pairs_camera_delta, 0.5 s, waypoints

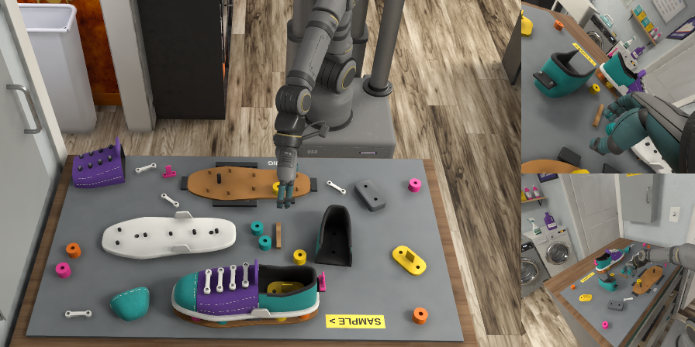R 58 50 1378, -4 72 69, -17 68 -72, 42, tips 13 12 105, 18 67 105, 3 67 105. Base. Camera 1997, 1 -67 -75

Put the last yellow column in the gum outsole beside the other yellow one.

position x=+28 y=+118 z=-65 rotation rx=+3.8 ry=+15.2 rz=+13.2 grip=-1 thumb thumb_x=+0 thumb_y=+0 thumb_z=+0 index index_x=+0 index_y=+0 index_z=+0 middle middle_x=+0 middle_y=+0 middle_z=+0 | base forward=+0 left=+0 turn_left=+0.0
